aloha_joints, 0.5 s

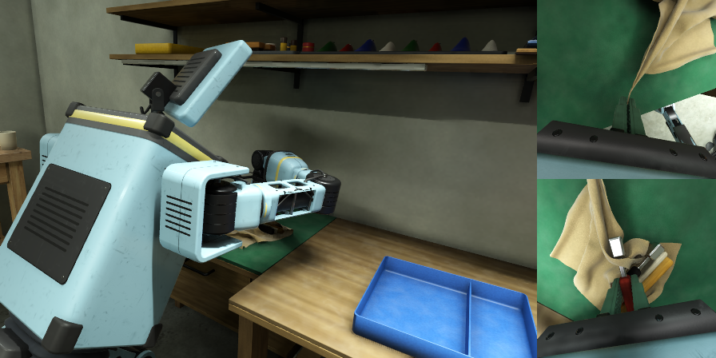R joints 117 21 -83 91 90 -93 -69, 516 -51 53, -7 7 -100, 65 76 1, 17. L joints 117 37 -85 144 77 -91 75, 340 102 56, 19 -12 -98, -52 -85 0, 2. Torso joints 327. Base. Camera -428 -712 513, 81 53 -27, 56 -83 5
[2.040, 0.646, -1.484, 2.512, 1.336, -1.588, 1.301, 0.02, 2.048, 0.366, -1.449, 1.596, 1.578, -1.621, -1.201, 0.16, 0.327, 0.000, 0.000, 0.000]

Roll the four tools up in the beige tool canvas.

[2.042, 0.648, -1.486, 2.515, 1.350, -1.596, 1.304, 0.03, 2.051, 0.380, -1.449, 1.572, 1.570, -1.628, -1.240, 0.08, 0.327, 0.000, 0.000, 0.000]
